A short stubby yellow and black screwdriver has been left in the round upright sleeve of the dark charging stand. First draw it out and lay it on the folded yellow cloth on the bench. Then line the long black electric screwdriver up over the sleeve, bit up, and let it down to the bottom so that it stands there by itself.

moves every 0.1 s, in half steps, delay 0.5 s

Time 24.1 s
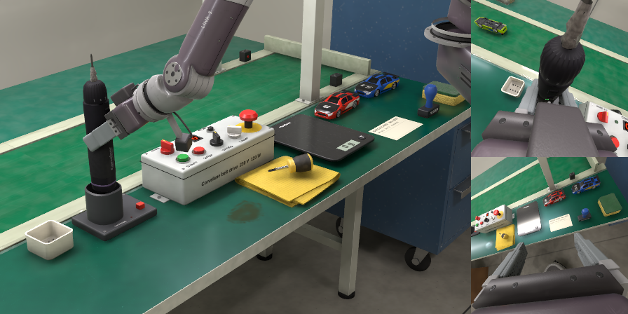C524 R629603640441573535567520571094e676499592 L441630556428560534543500590042e523539541

L503508499
L503504499
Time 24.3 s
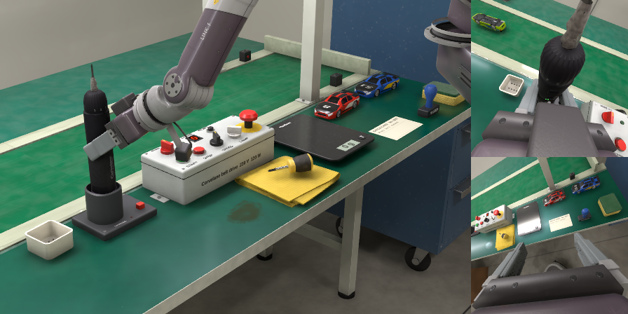C524 R629603640441573535567520571094e676499592 L441635556428561534543500590042e522543541

hold
L503498499
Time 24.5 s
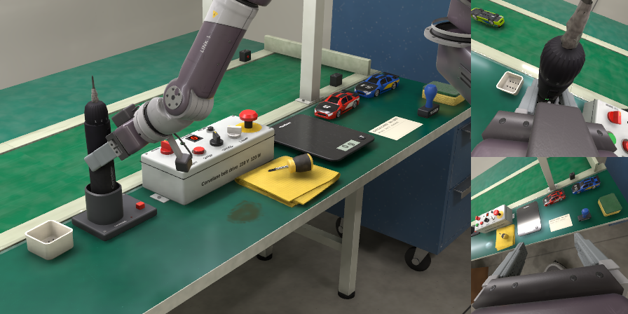C524 R629603640441573535567520571094e676499592 L441640556428561534543500590042e521547541

hold
hold
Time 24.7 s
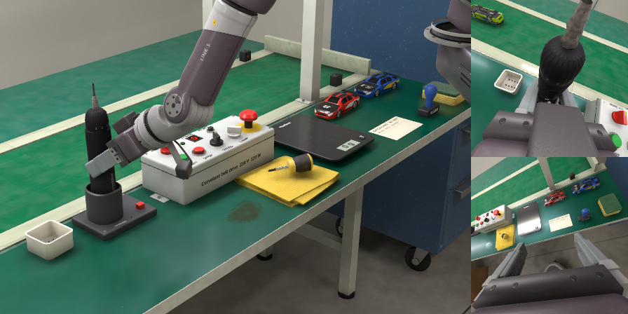C524 R629603640441573535567520571094e676499592 L441642556428561534543500590042e521550541

L502498501500500500533
hold
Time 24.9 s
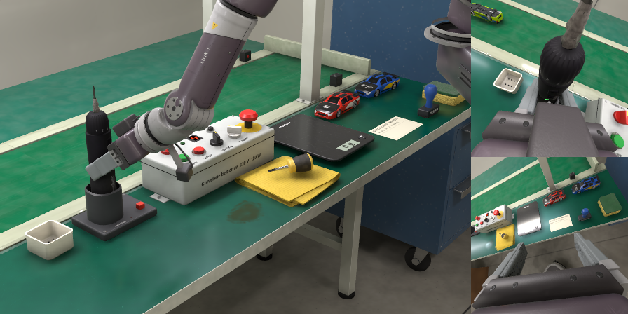C524 R629603640441573535567520571094e676499592 L441643556428561534543500590042e521551541

hold
hold
L506498499
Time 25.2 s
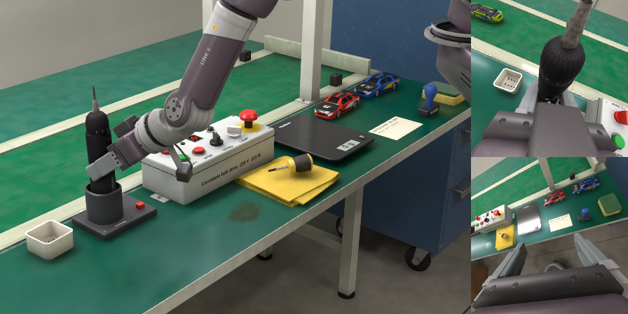C524 R629603640441573535567520571094e676499592 L441643556428561534543500590042e521551541

L512494496
L519486493500500500506
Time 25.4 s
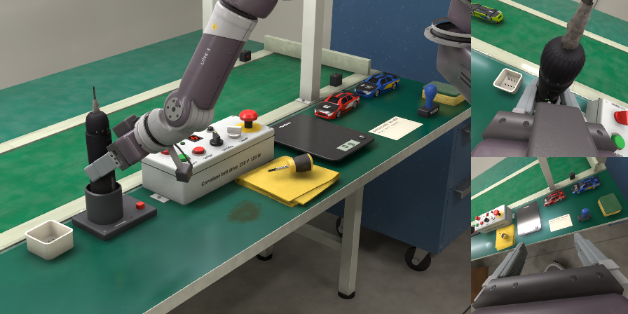C524 R629603640441573535567520571094e676499592 L441643556428560534543500590063e521551541

L533476485
L547468477500500500506
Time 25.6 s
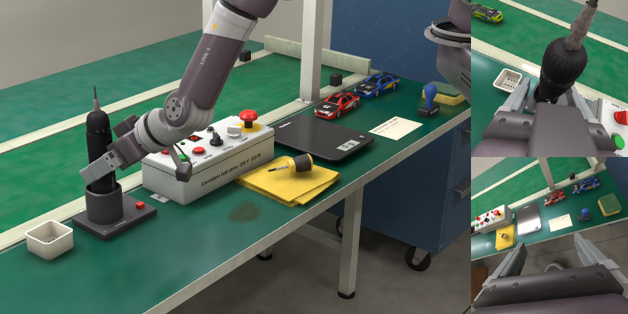C524 R629603640441573535567520571094e676499592 L441643556428561534543500590075e521551541

L558458470
L565450468500500500505
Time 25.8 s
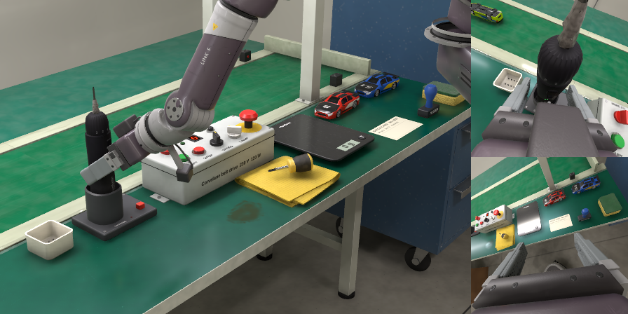C524 R629603640441573535567520571094e676499592 L441643556428561534543500590075e521551541

L567446469
L563448471
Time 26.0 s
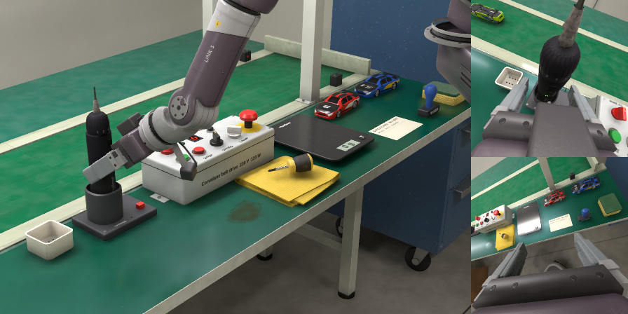C524 R629603640441573535567520571094e676499592 L444641555428561534543500590081e522549540

L547460477
L530474486
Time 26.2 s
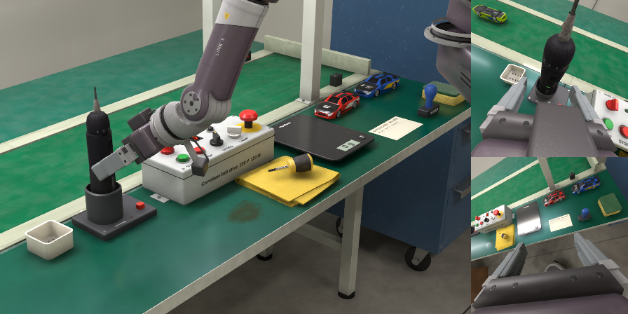C524 R629603640441573535567520571094e676499592 L448639553428561534543500590087e524544538

L516486493
hold
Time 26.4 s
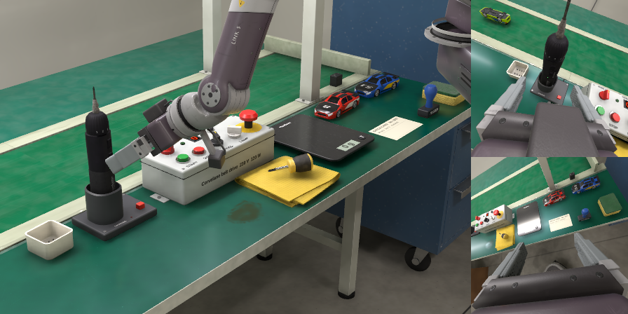C524 R629603640441573535567520571094e676499592 L457632548428560534543500590092e527537536

L502498501
hold
